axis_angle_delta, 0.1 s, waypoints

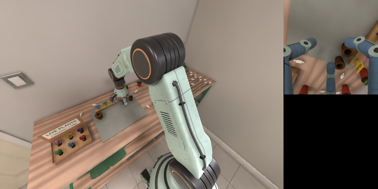R 495 31 983, 0 -1 -100, 100 -9 0, 58, tips 0 -37 147, 32 18 147, -32 19 147. Base. Head -33 46. Camera 39 166 1534, 58 -38 -72, -55 -84 0

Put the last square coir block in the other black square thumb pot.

position: 1.9 7.5 0.0; rotation: 0.50 0.15 -0.86 0.6; gripper: 5.8; thumb: 0.0 0.0 0.0; index: -0.1 0.0 0.0; middle: 0.1 -0.1 0.0
base: 0.0 0.0 0.0
head: 0.8 0.0
